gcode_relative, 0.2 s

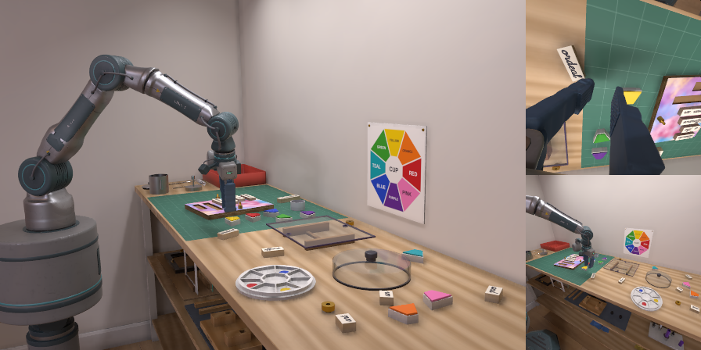R 511 -355 82, 9 17 -98, 22 96 18, 32. Base. Camera -77 -1705 414, 46 87 -16, 88 -47 -3

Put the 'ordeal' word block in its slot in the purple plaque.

G91 G1 X-15.8 Y-34.7 Z-7.0 A3.8 B1.4 C11.8 S32.4
